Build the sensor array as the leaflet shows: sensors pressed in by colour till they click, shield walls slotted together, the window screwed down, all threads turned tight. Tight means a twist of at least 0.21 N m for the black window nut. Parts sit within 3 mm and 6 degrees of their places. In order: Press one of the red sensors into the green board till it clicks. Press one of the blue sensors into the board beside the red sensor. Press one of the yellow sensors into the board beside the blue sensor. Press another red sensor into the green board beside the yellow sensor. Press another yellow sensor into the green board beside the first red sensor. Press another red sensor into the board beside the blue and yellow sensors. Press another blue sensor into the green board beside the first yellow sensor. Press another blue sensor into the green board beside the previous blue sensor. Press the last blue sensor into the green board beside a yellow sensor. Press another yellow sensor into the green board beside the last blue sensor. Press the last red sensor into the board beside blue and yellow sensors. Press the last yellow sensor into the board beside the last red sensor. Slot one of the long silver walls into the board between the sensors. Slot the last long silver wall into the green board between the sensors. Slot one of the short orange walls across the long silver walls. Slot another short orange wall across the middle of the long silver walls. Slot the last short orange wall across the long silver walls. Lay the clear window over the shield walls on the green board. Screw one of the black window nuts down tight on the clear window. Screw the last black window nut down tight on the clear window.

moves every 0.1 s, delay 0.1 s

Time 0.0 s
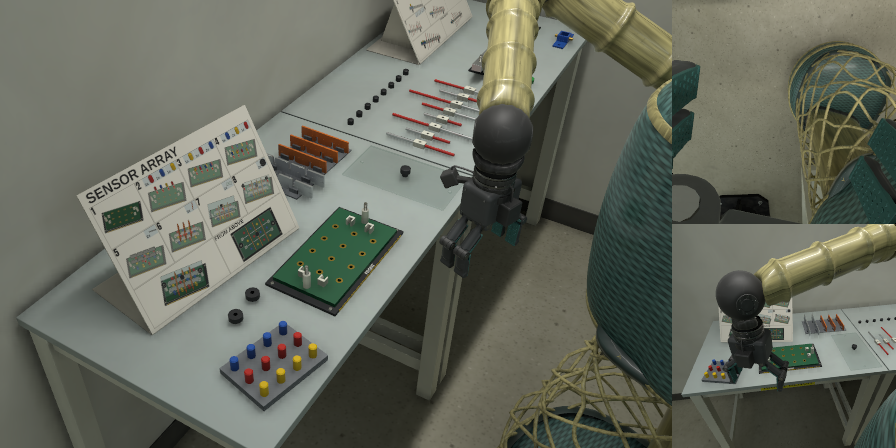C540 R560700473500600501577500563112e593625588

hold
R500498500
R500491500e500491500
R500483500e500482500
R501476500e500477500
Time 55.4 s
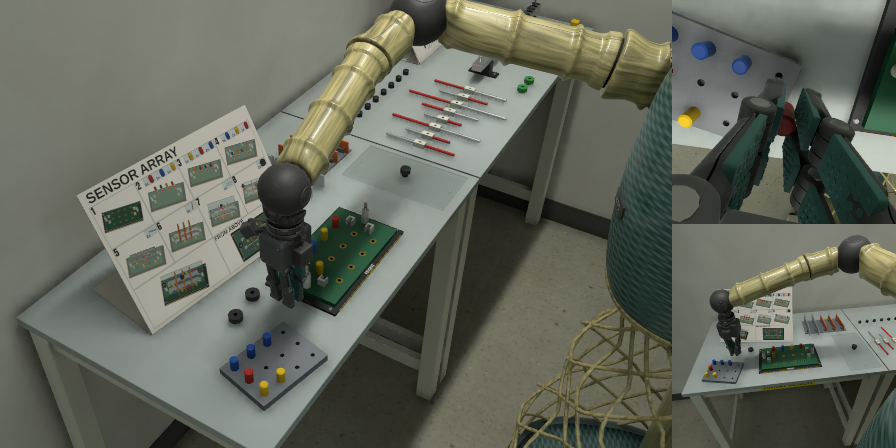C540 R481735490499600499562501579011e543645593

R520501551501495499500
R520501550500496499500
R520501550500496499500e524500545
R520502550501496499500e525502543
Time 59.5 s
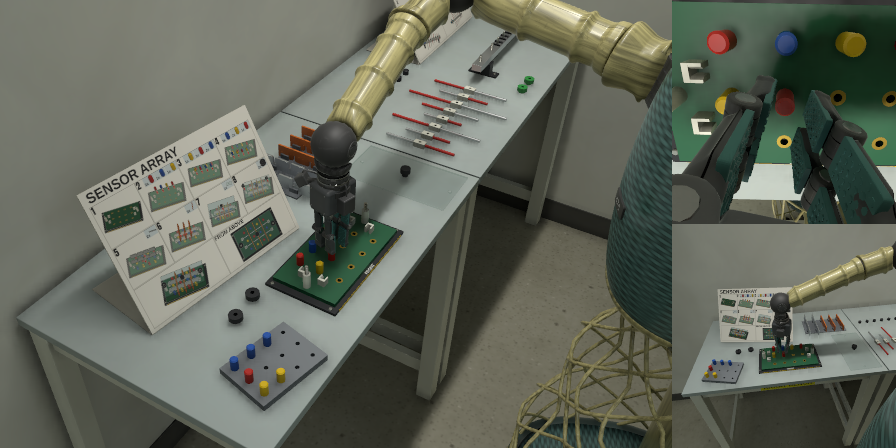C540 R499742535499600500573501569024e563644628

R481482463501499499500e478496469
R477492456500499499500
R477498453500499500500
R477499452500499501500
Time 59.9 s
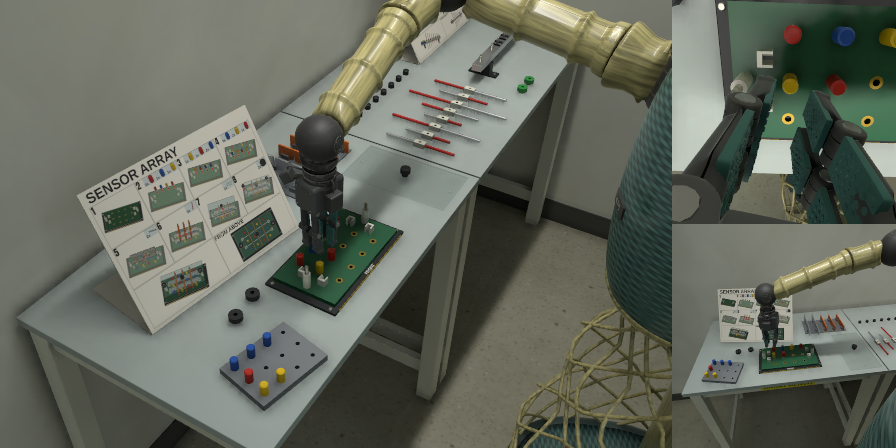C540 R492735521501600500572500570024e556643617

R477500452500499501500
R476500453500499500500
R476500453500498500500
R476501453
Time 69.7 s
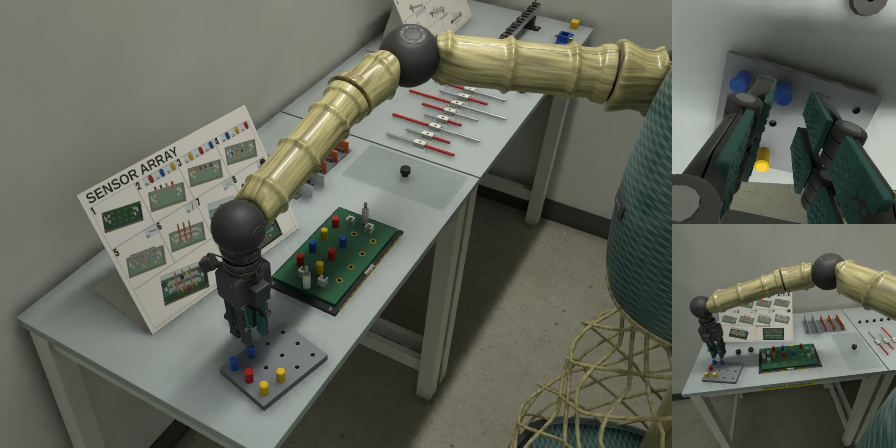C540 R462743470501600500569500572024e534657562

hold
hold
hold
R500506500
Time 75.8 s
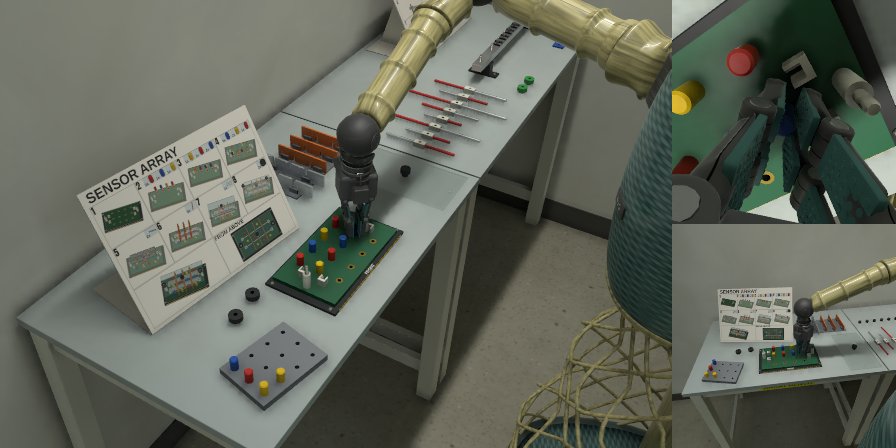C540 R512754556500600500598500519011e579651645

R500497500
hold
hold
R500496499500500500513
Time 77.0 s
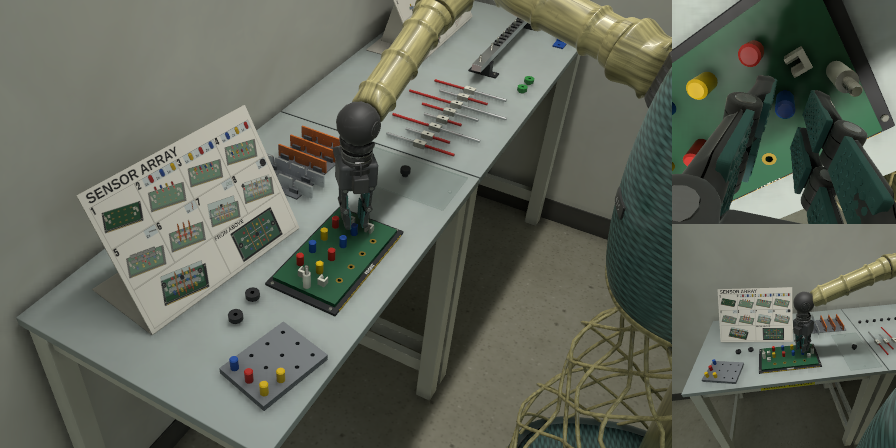C540 R511745556500600500598500520024e580647646

R483473471500494500500
R476485458500492499500
R472492452500491499500
R472498451500492500500
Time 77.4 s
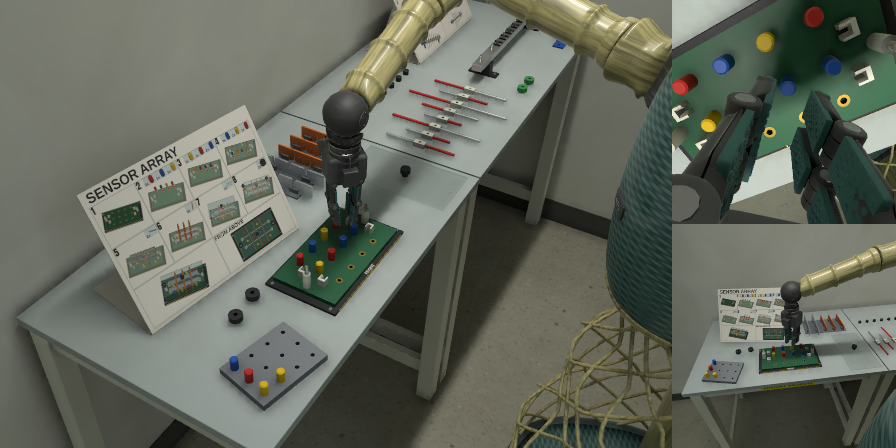C540 R503735542500600500596500529024e573642638

R472500452500492501500e466504459
R472500452500491501500e468506458
R472501451500491501500e469506455
R471501450500492501500e471506453
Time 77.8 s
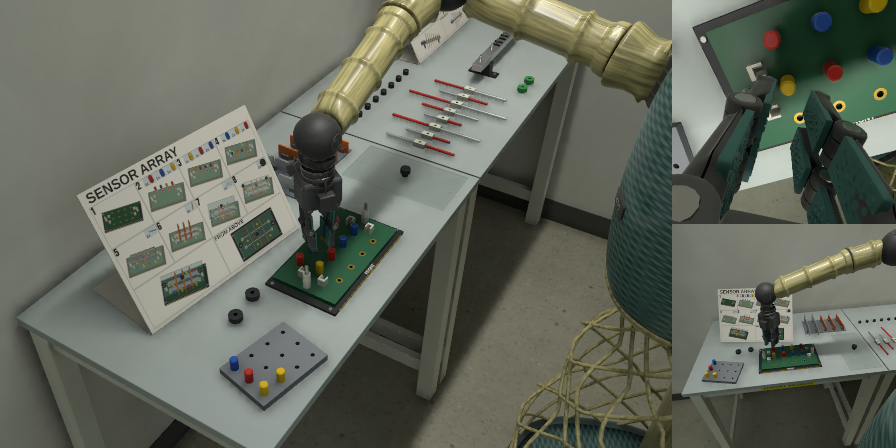C540 R489735519501600500590499543024e554643615

R471500451500492501500
R472500452500491501500
R472500452499491501500
R472501451499492501500
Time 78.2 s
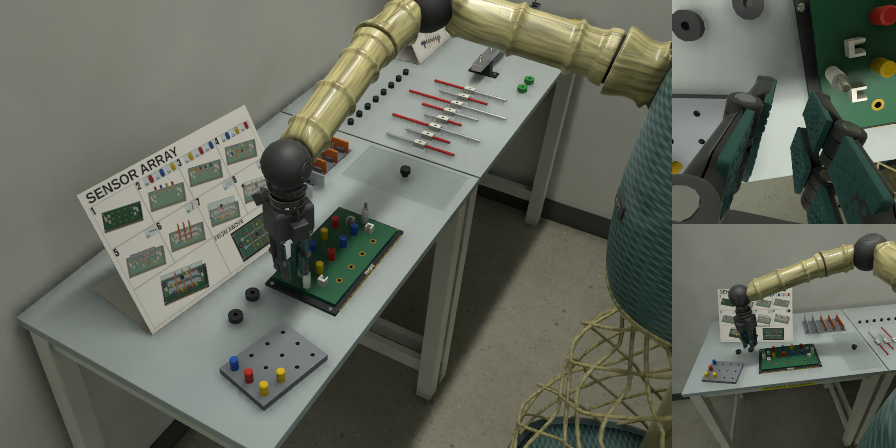C540 R477735498501600500584499554024e543646593

R471501451500492501500
R471501452500492501500
R471501452500491501500
R473505454500491501500
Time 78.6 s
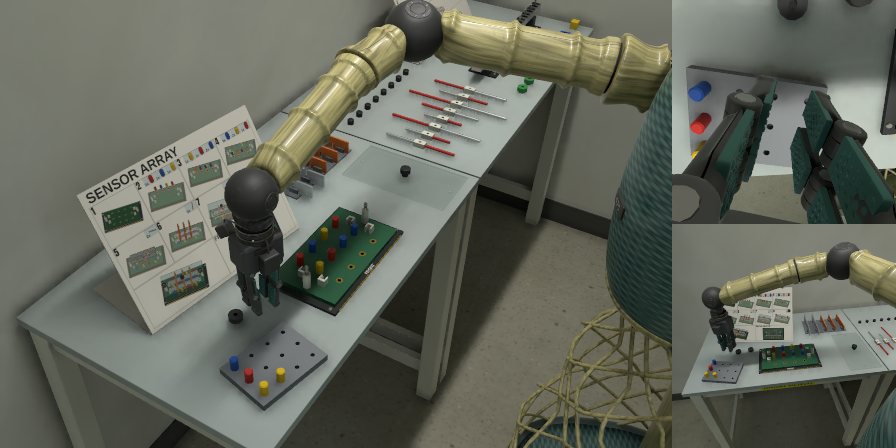C540 R464735477501600500576499564024e536651569

R475512457500492501500
R480518468500494502500
R489521483500495502500
R496516495
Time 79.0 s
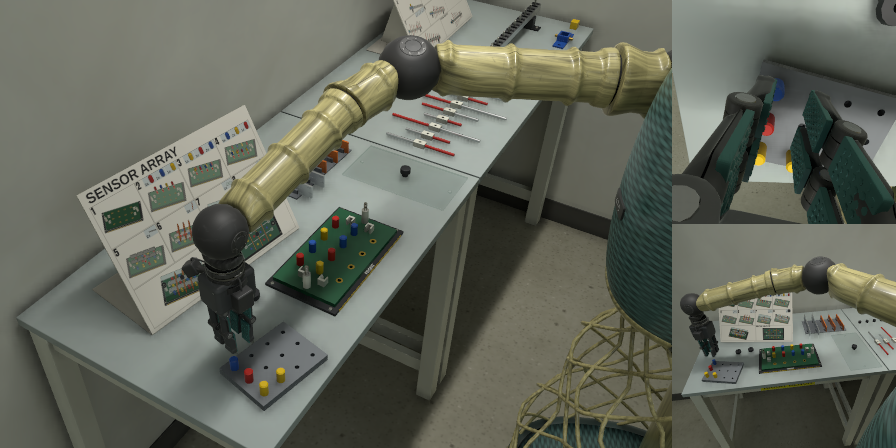C540 R456740463501600500570499571024e534657553

hold
hold
hold
hold
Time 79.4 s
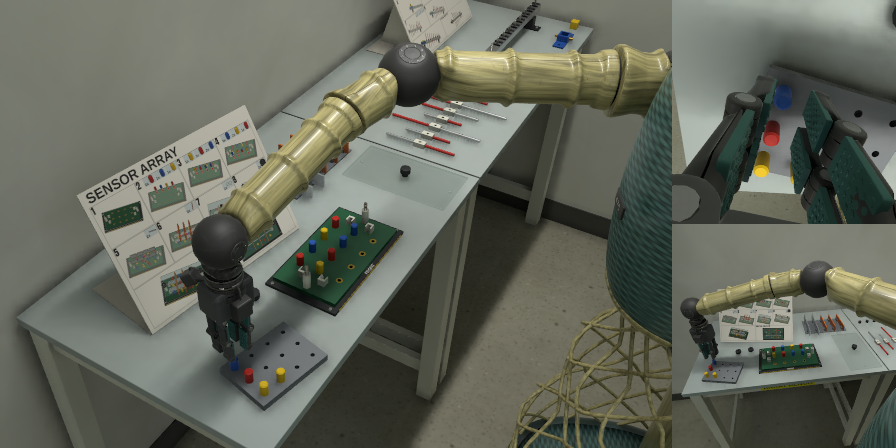C540 R456743462500600500569500572024e533660551

R500506500
R500513500
R500519500
R500521499
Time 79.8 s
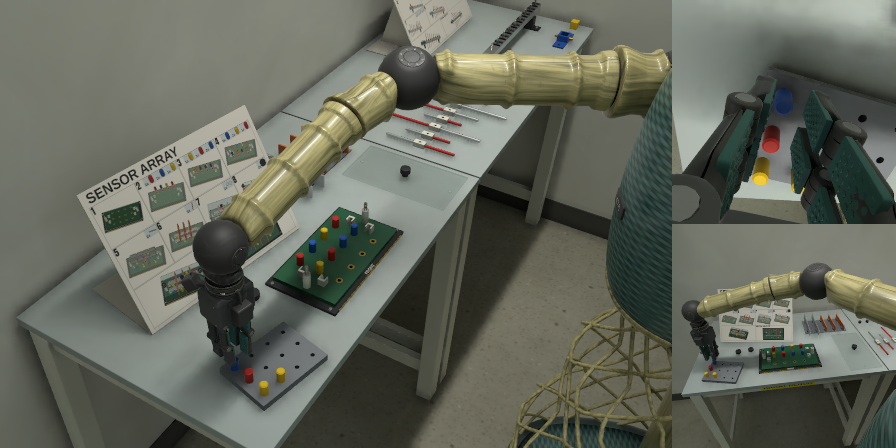C540 R455747463500600500569500572024e533661550

R500519500
R500514500
R500507500
hold
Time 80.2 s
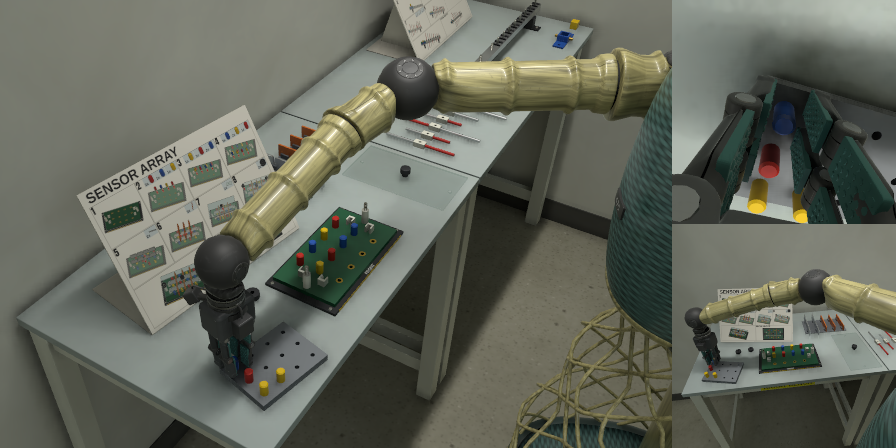C540 R455754462500600500569500572024e533666549

hold
R501500500500500500476
hold
R500500500
hold
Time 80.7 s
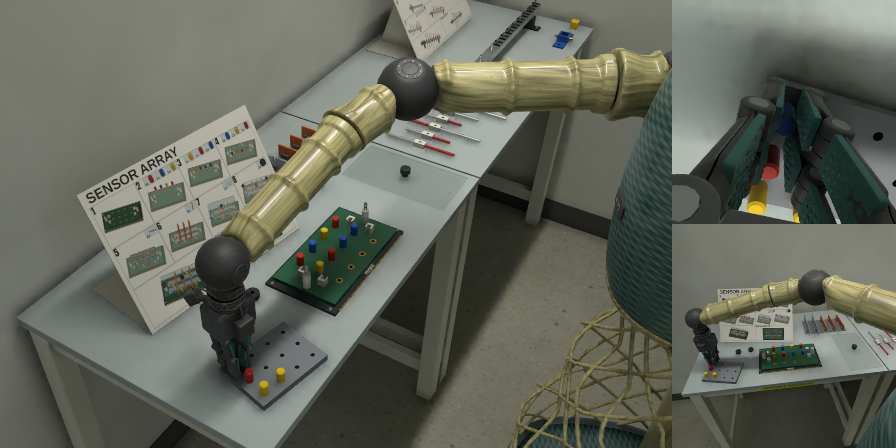C540 R455755462500600500569500572012e533666549

hold
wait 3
R500493500
R500483501
R502470503500502500500
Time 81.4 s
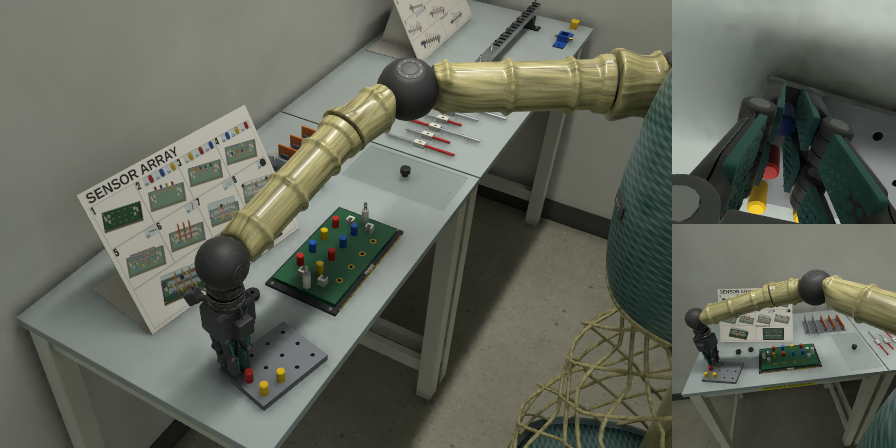C540 R455753462500600500569500572011e533664550

R506461506500504500500
R514462516500506500500
R522471527500508499500
R529484535499509499500
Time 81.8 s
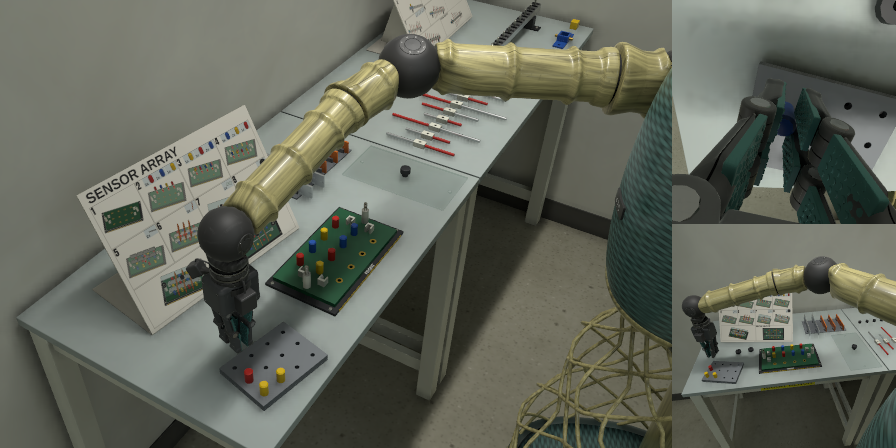C540 R460738467499600501574501567011e535653562

R532493538499509499500
R533498539500509498500
R533499539500509498500
R533500540500509499500
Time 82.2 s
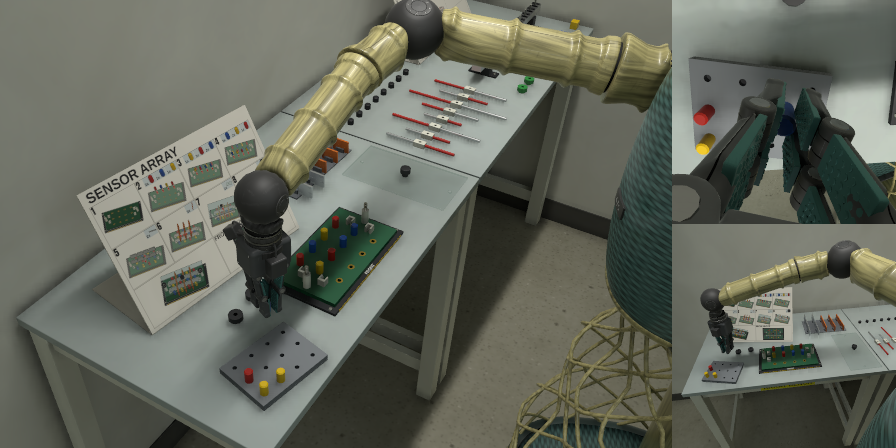C540 R473735484499600500582501557011e540647584

R534500541500508499500
R534501540500508498500
R533501539500509498500e519497543
R533502539501509499500
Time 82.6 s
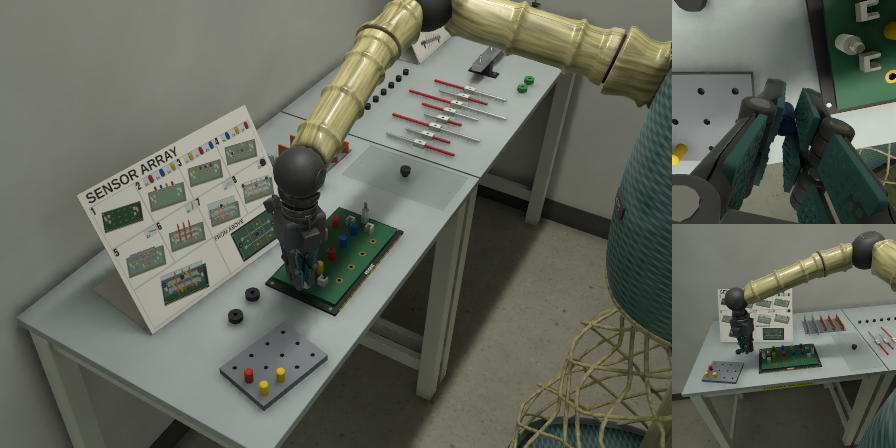C540 R488735501499600499589501546011e548643603

R533505539501509499500
R529513535500509499500
R523521528500508499500
R513523516500506499500
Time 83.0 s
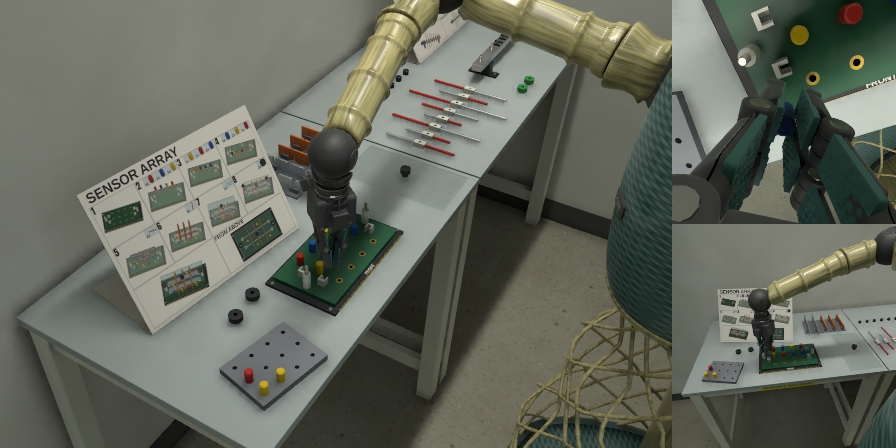C540 R501738516499600500594501533011e556643618

R505518506
R501510500501501500500
hold
R501500500
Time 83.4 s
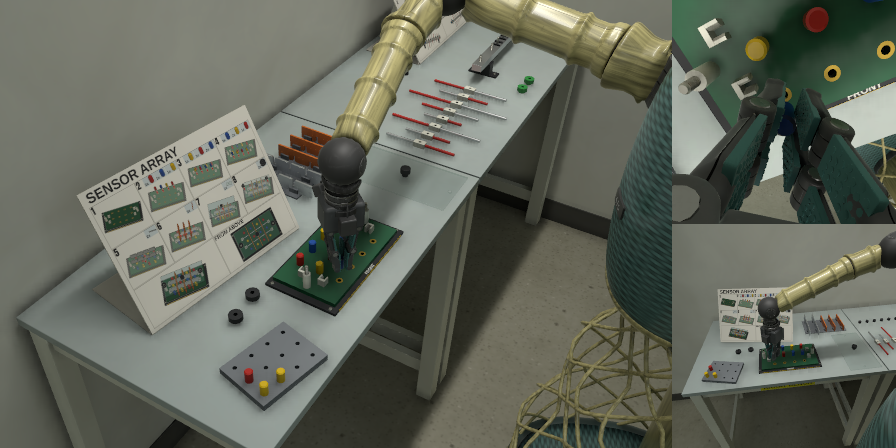C540 R503745519500600500596500529011e556645619

hold
R500500500
hold
hold
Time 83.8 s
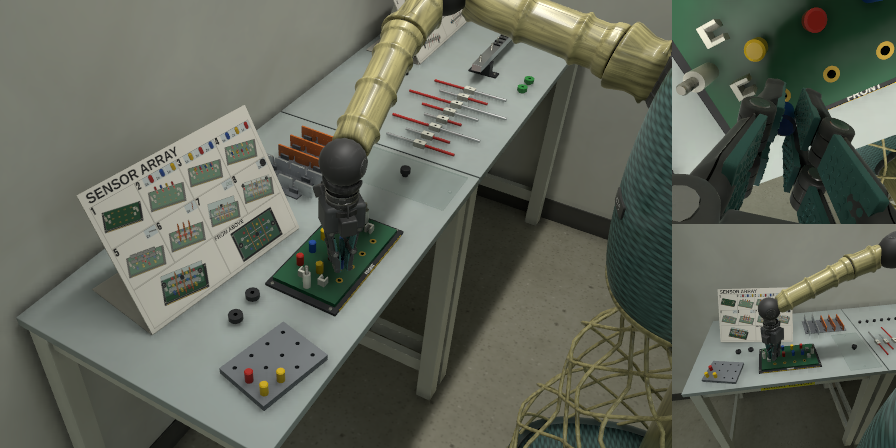C540 R503745519500600500596500529011e557645619

R500500499
hold
hold
R500499499
hold
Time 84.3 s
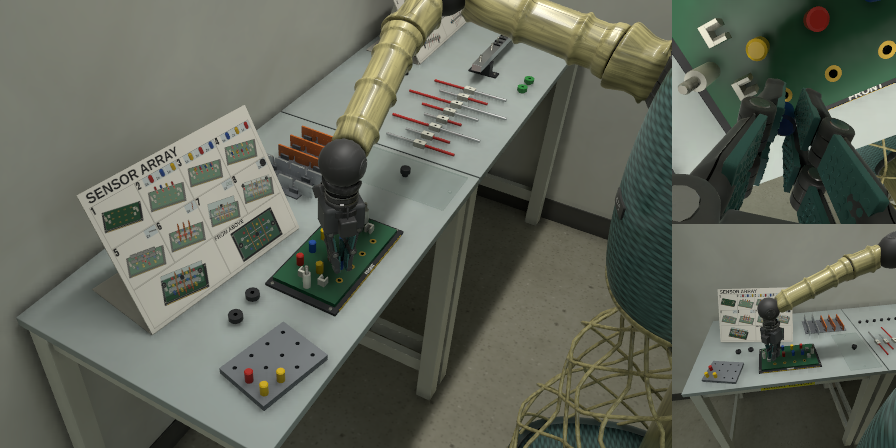C540 R503745519500600500596500529011e556645619

R500503500
R500509500
R499514500
R499515500500501500500
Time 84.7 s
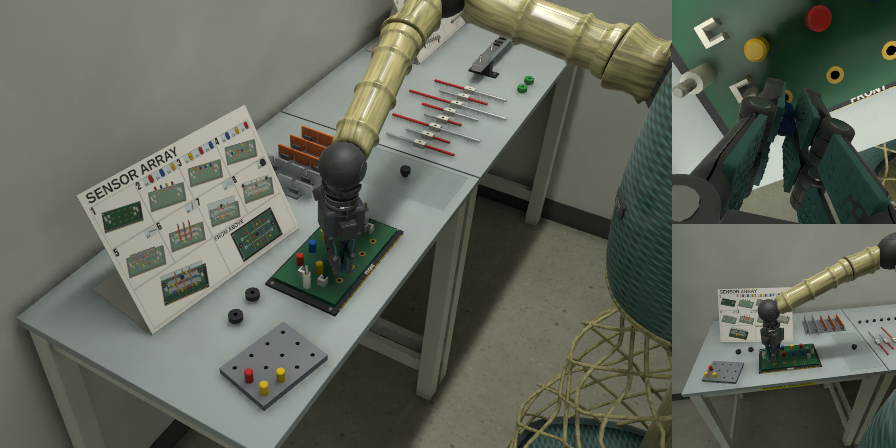C540 R503747519500600500596500529011e556646619

R500513500500503500500
R500510500500505500500e499508500
R500507500500506500500e500509502
R500507500500506500500e500505501
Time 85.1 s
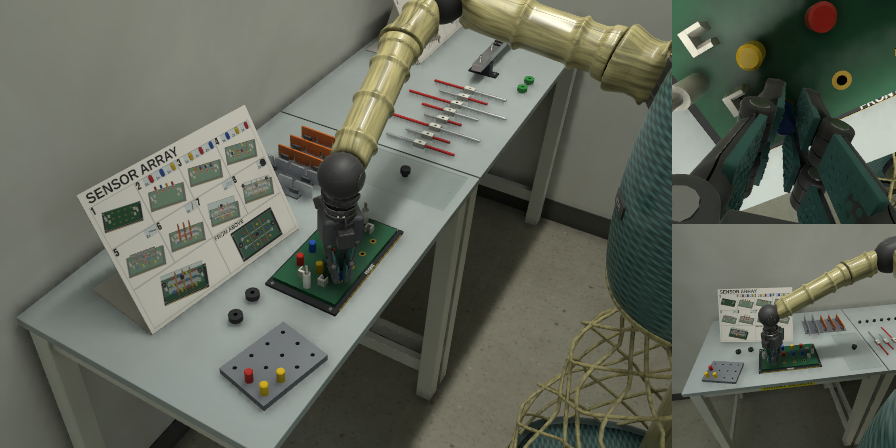C540 R503752519500600500597500524011e555649618

R500510500500505500500
R500509499
R499507499
hold
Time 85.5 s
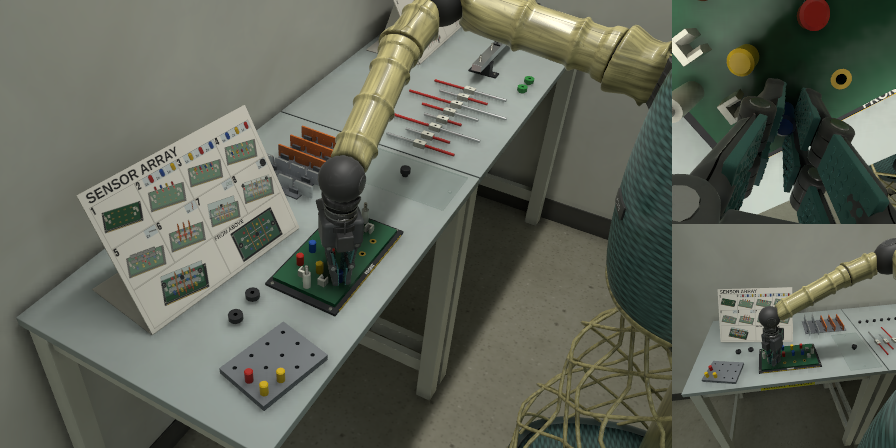C540 R503754519500600501598500519011e555651618

R499506500
R499503500
R499501500
R499498499
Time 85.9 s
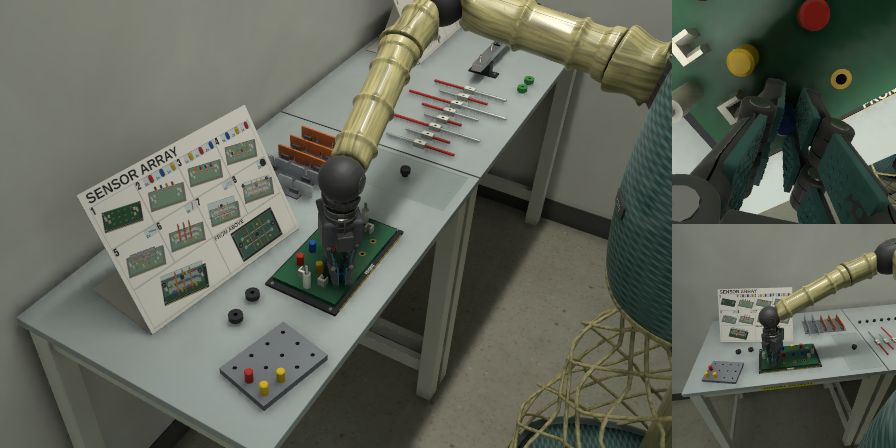C540 R503754519500600500598500519011e555651618

R499497499
hold
R499496499
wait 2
R499496499499500500513
hold
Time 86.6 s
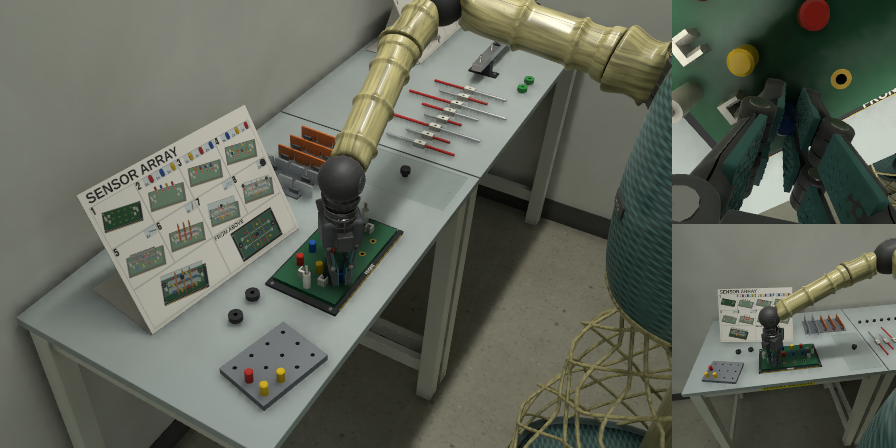C540 R503754519500600500598500519011e555650618

hold
R500499500
R500496500
R500488500
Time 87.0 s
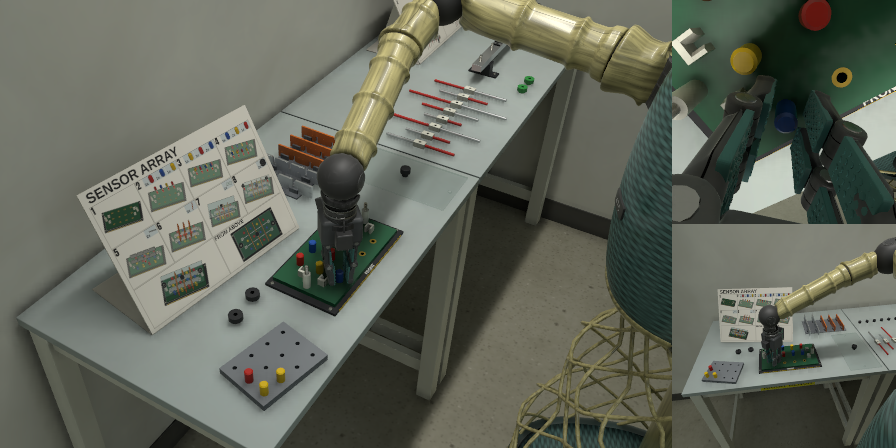C540 R503753519500600500598500519024e555650618

R500476499500499500500
R500465497500497500500
R496464487501494500500
R489472471501491500500
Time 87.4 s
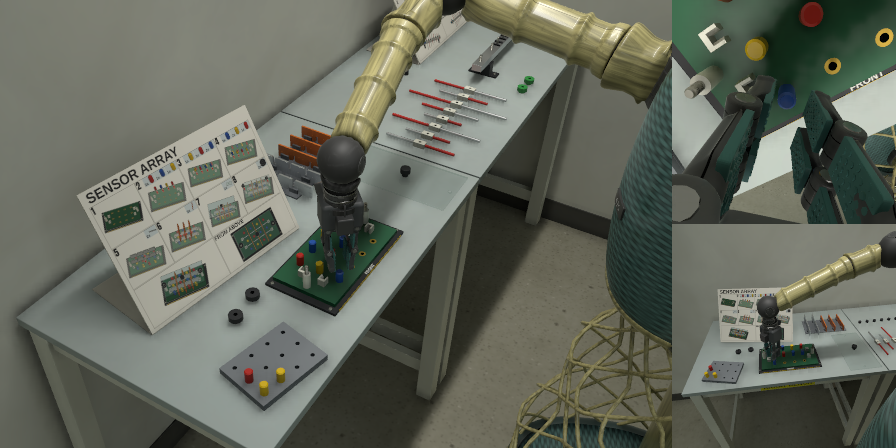C540 R503741518500600500598500522024e557645619

R483483458500489500500e480499466
R480492452500488500500
R480498451500488500500
R480500450500488500500
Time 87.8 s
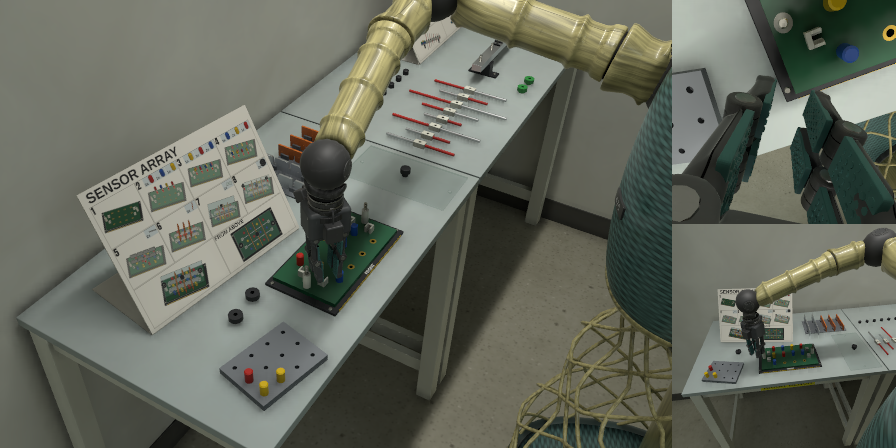C540 R494735498501600500592499540024e547643600

R480500449500487501500
R480500449500487501500
R480500449500488501500
R479501450499488501500
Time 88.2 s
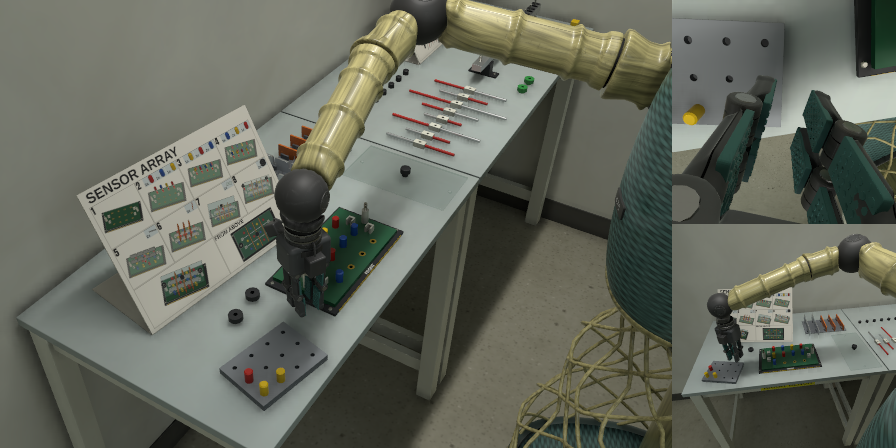C540 R485735476501600501583499556024e538646579

R480506452499487501500
R482513456500488501500
R487518467500490501500
R493519483500493501500
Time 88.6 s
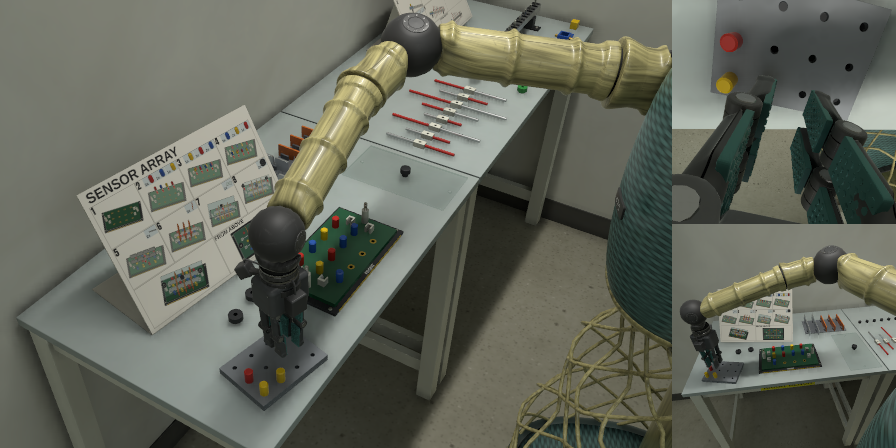C540 R477740457501600501571499570024e534652559

R498514496
R500507501499499501500
hold
hold
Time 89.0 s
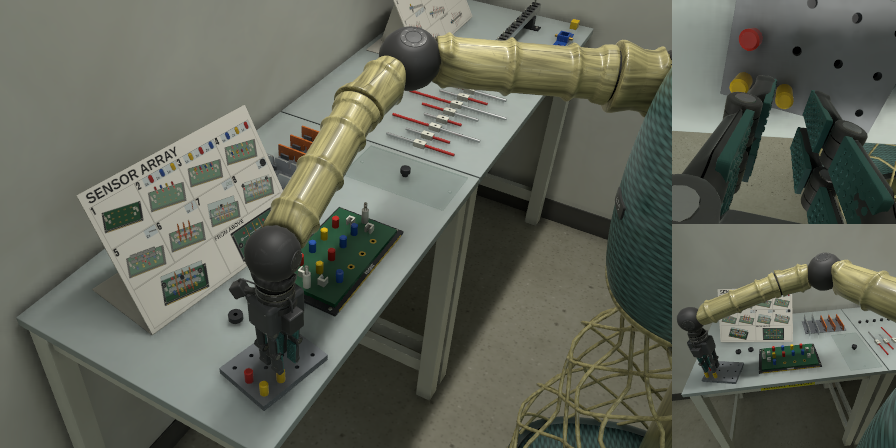C540 R477743456500600500569500572024e534655557

hold
hold
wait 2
R501500501
hold
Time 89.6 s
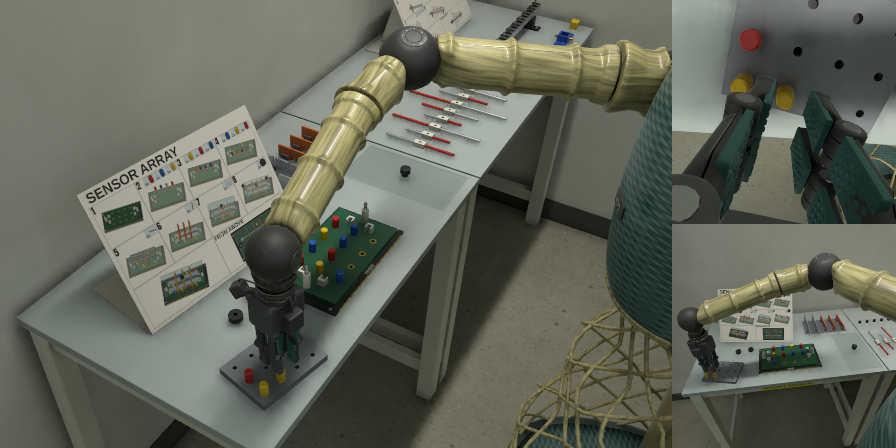C540 R477743456500600500569500572024e534655558

hold
hold
R500505499
R500512500
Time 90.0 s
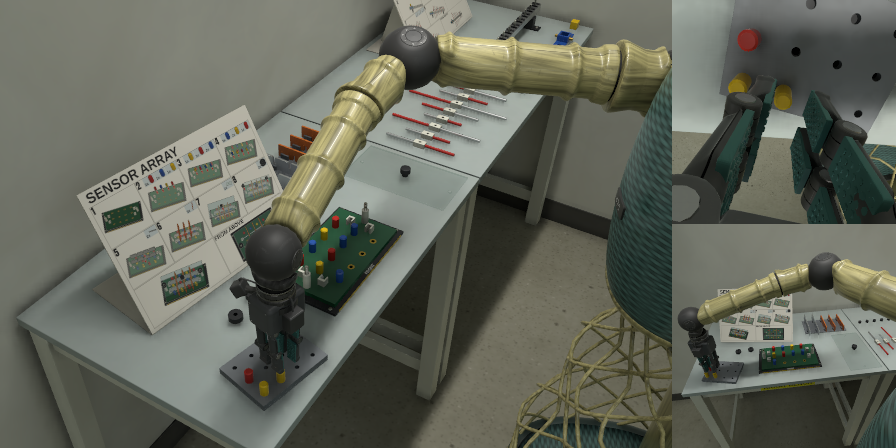C540 R477744456500600500569500572024e534655558

R500519501
R500522501
R501520500
R500514500
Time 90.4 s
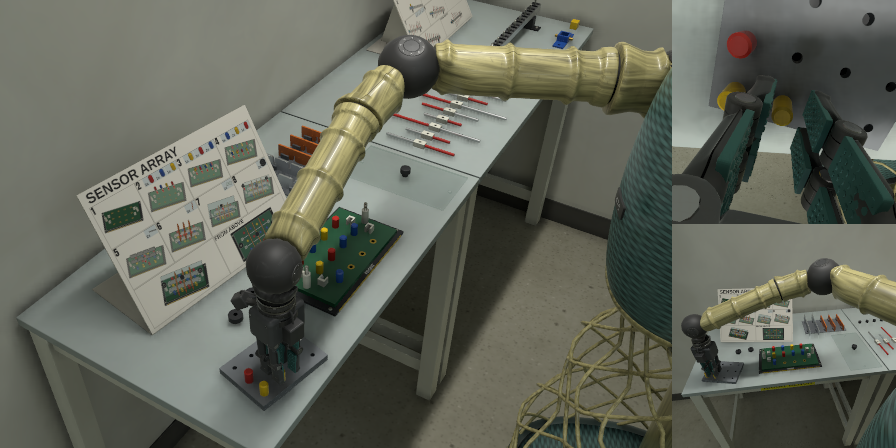C540 R477753456500600500569500572024e534660557

R500507500
hold
hold
R500500500500500500476
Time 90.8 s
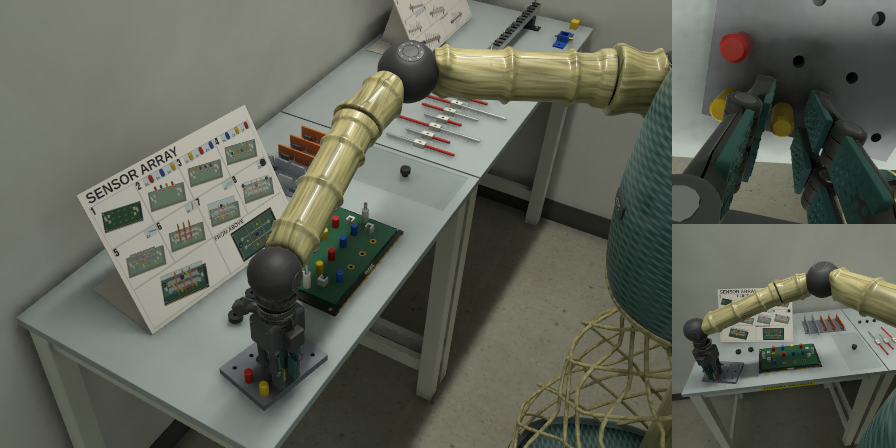C540 R477755456500600500569500572024e534661557

hold
hold
hold
hold
hold
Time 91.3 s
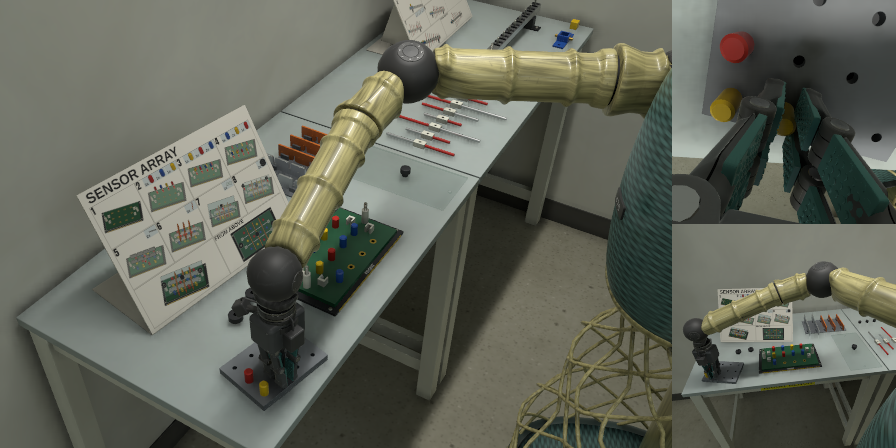C540 R477755456500600500569500572011e534661557

R500491500
R501481501
R502468504500501500500
R504459509500502500500
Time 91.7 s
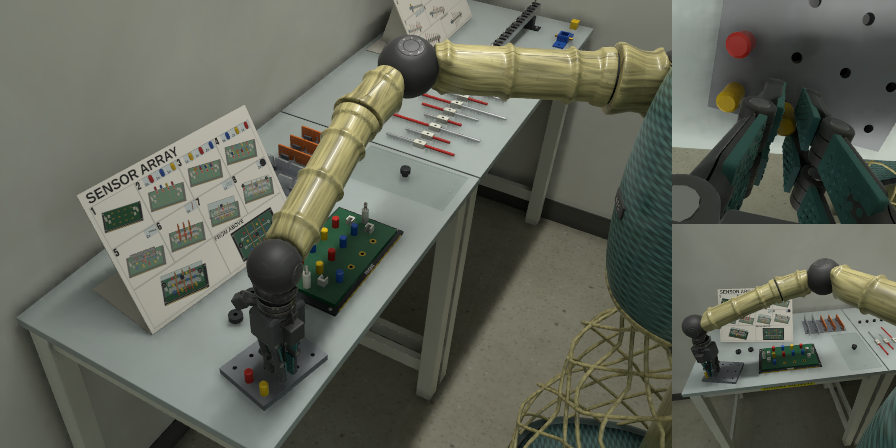C540 R477747457500600500569500572011e534657559

R510463522500503500500
R516473536500504500500
R520486546500504499500e510487549
R521495549500504499500e512493551
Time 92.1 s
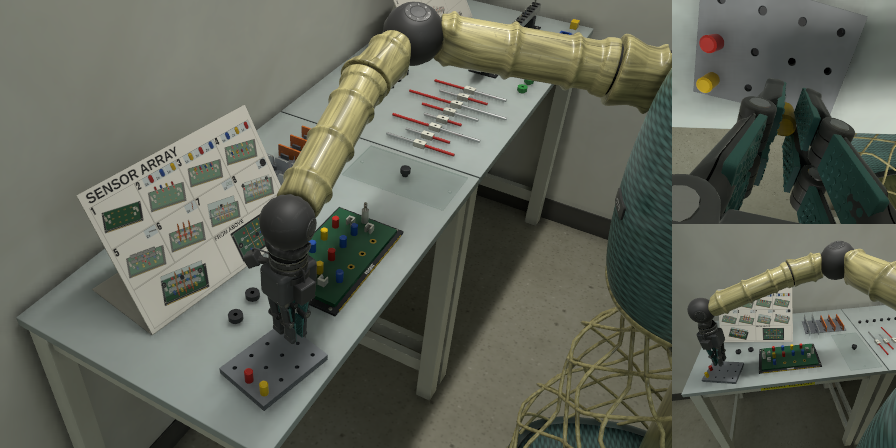C540 R483735471499600500573501568011e537647575

R522499549500504499500e514494550
R522499549501504499500e516493548
R522500550501504499500
R522501551500504499500
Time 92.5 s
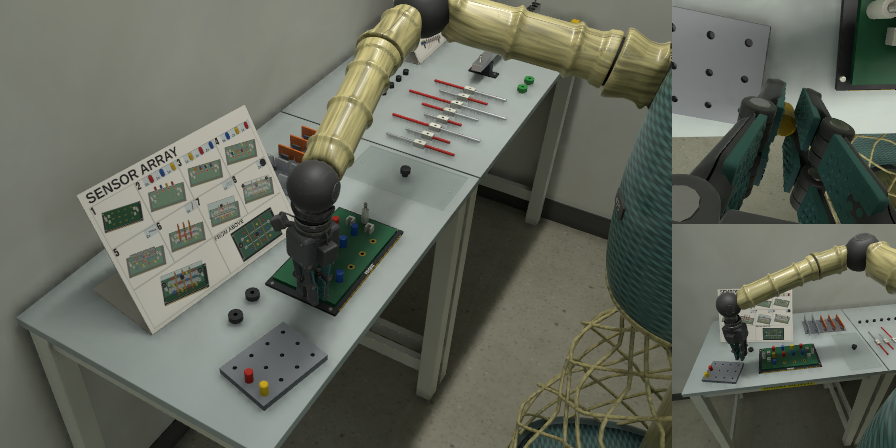C540 R492734489499600500576501564011e542645591

R522501551500505499500
R522501550500505499500
R522501549501504499500
R522504549501504499500e527502543
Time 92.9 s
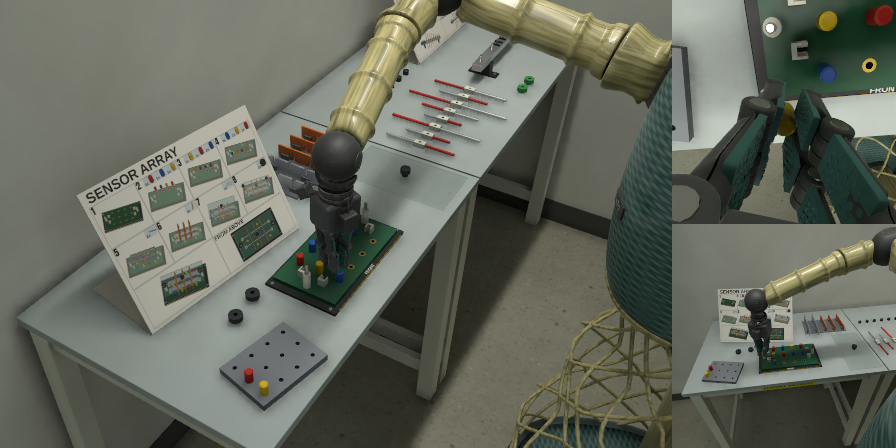C540 R501735511499600499581501559011e553642612

R519512544500504499500
R516521537500504499500
R509523522
R504519508501502499500
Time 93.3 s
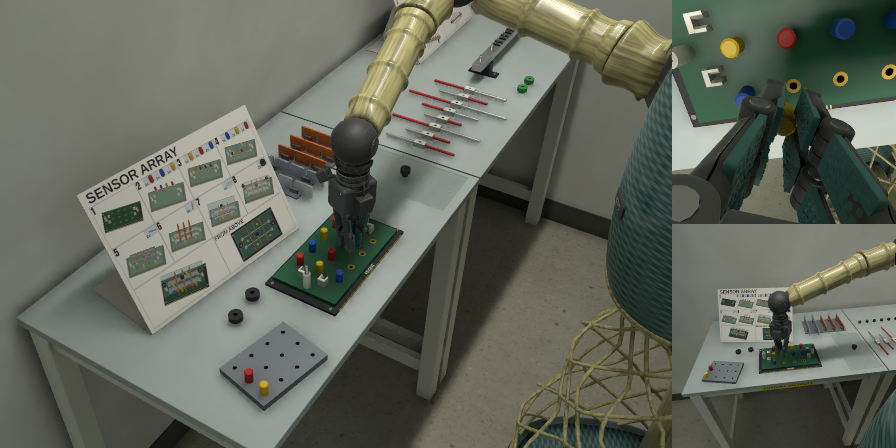C540 R509741529500600499584501554011e564644628

R501510501501501500500
hold
R501500500
hold
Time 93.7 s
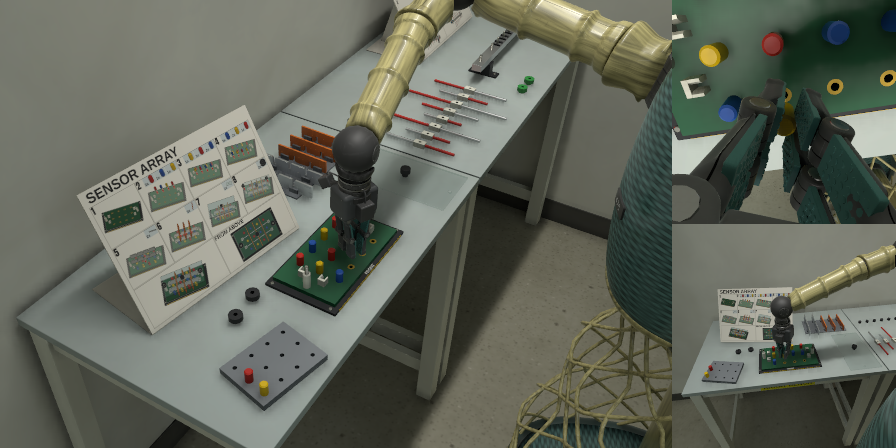C540 R510745530500600500584500554011e564646629

hold
hold
hold
R500500499
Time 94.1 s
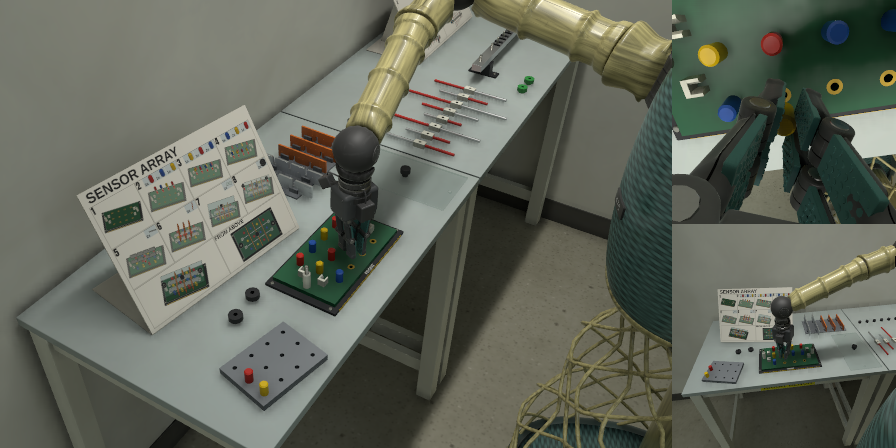C540 R510745530500600500584500554011e564646630

hold
hold
hold
R499506500
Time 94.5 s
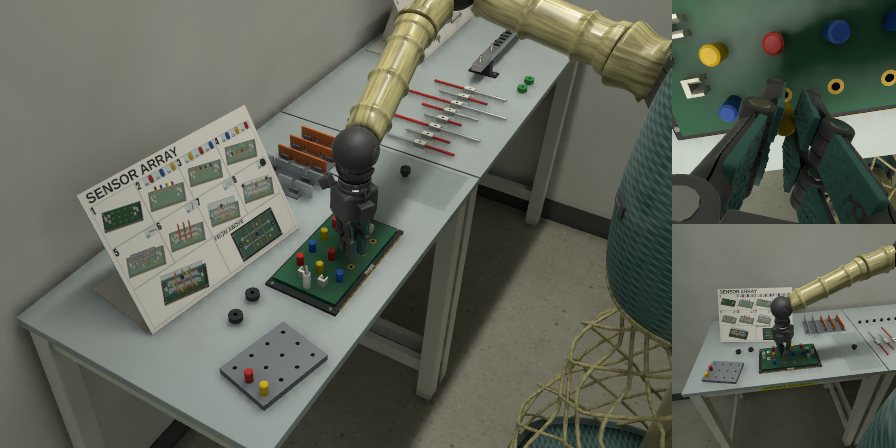C540 R510745529500600500584500554011e564646629

R499513500
R499516500500498500500
R500515499500494500500
R501511499500489500500
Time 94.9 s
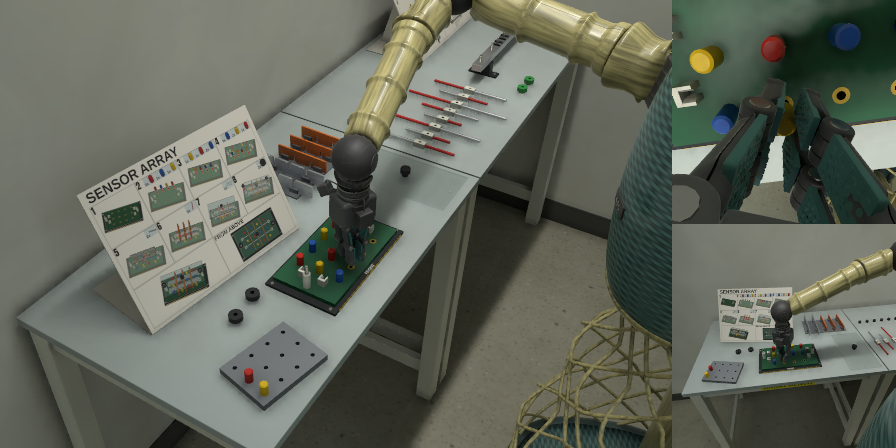C540 R509751529500600500582500557011e563649628

R500508500500485500500
R500506500500484500500
R500508500500485501500
R499507500500491500500
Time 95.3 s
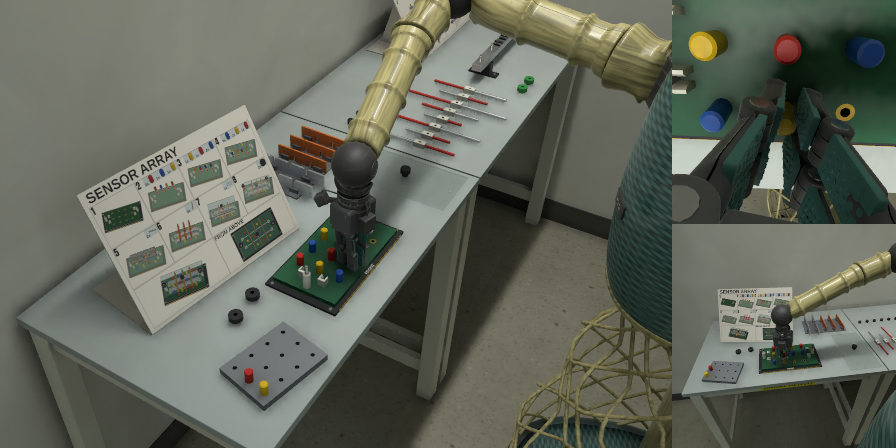C540 R509754529500600500569500572011e562651628

R499507500500497500500e500506501
Re500507501
hold
R499505500
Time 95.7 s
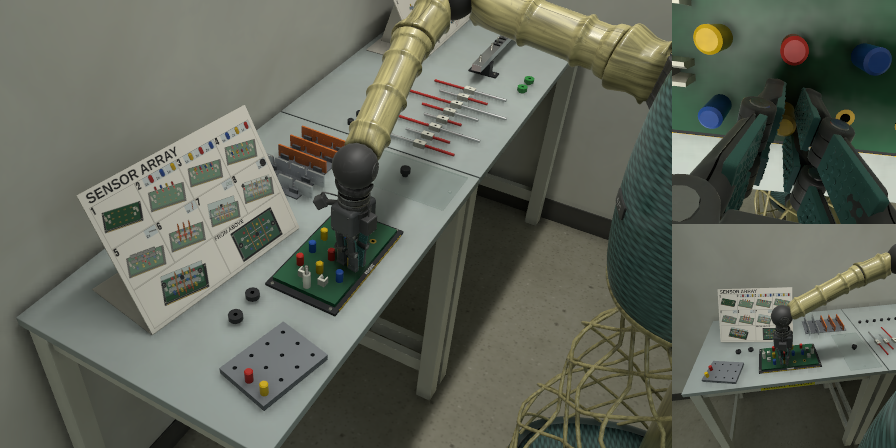C540 R509754529500600500565500576011e562651628

R499502500
R499499500
R499497500
hold
hold
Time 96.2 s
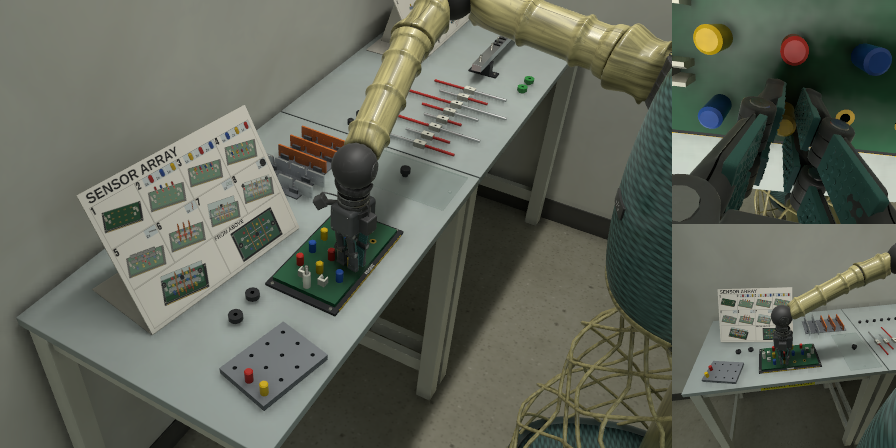C540 R509754529500600500565500576011e562651628

R499496500500500500513
hold
hold
hold
R500496499
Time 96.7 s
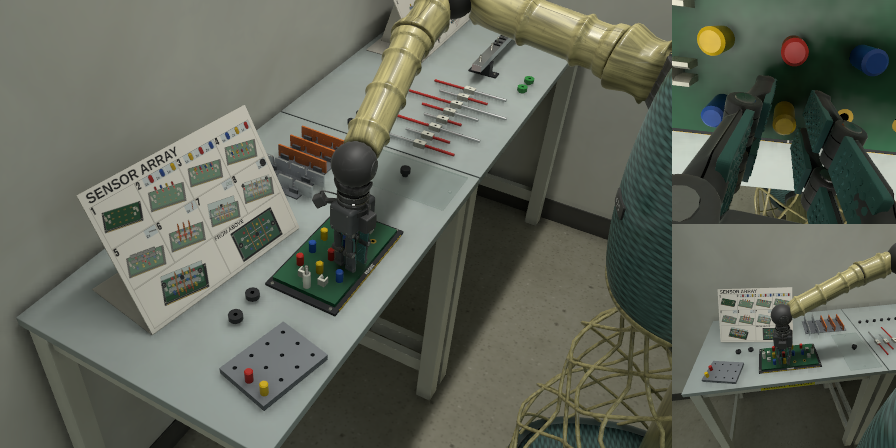C540 R509753530500600500565500576024e562651628

R500489499
R500478499
R500467498
R494465490
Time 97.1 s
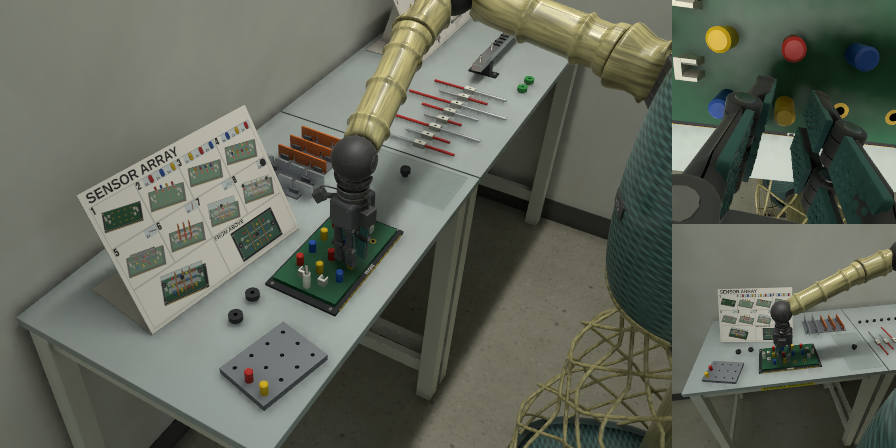C540 R509748529500600500565500576024e563648629

R486471477
R479482465500501500500e480496472
R474491458
R473497456500501500500
